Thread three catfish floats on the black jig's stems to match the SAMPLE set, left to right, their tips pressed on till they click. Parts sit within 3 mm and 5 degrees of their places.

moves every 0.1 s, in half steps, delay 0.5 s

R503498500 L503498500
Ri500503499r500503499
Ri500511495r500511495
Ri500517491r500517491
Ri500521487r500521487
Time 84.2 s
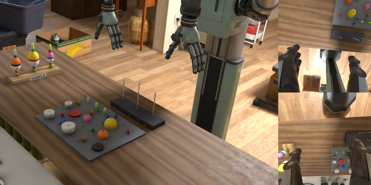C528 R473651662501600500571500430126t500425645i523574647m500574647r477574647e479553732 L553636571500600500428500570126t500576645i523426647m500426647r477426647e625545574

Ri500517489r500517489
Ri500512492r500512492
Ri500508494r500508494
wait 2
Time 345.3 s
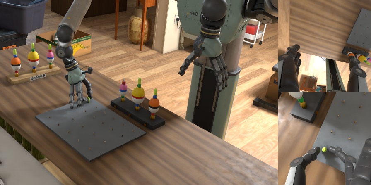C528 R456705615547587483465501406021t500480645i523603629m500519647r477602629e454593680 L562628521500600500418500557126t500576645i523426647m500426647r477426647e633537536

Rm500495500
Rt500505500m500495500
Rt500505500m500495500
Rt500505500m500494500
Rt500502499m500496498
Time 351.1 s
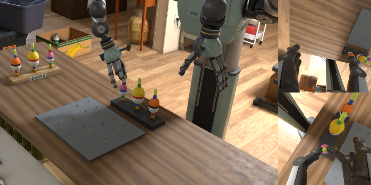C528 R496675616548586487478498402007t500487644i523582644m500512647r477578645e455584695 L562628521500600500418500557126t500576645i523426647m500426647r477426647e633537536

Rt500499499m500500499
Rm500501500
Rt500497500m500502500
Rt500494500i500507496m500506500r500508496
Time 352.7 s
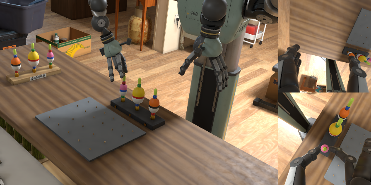C528 R495668617548586487478497403021t500480644i523602630m500519646r477602630e456582697 L562628521500600500418500557126t500576645i523426647m500426647r477426647e633537536

R448492512504500501500
R468494509
R481494505504500501500
hold
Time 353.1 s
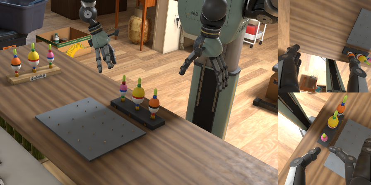C528 R480661620549586487478498402021t500480644i523602630m500519646r477602630e457580701 L562628521500600500418500557126t500576645i523426647m500426647r477426647e633537536

R500498500
hold
hold
R504498501
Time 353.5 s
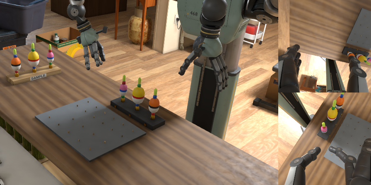C528 R470659622549586489478500402021t500480644i523601630m500519646r477603629e457579700 L562628521500600500418500557126t500576645i523426647m500426647r477426647e633537536

hold
hold
hold
hold
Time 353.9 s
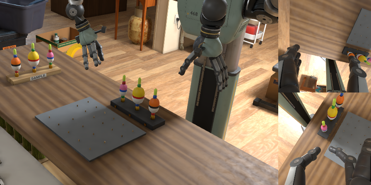C528 R469659622549587489478500402021t500480644i523601630m500519646r477603629e457579699 L562628521500600500418500557126t500576645i523426647m500426647r477426647e633537536

hold
hold
hold
hold
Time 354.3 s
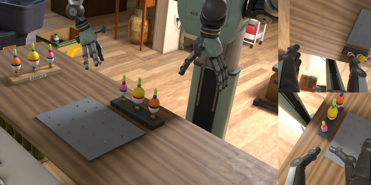C528 R469659622549587489478501402021t500480644i523601630m500519646r477603629e457579699 L562628521500600500418500557126t500576645i523426647m500426647r477426647e633537536

hold
hold
hold
hold
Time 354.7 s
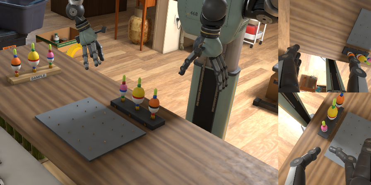C528 R469659622549587489478501402021t500480644i523601630m500519646r477603629e457579699 L562628521500600500418500557126t500576645i523426647m500426647r477426647e633537536

done
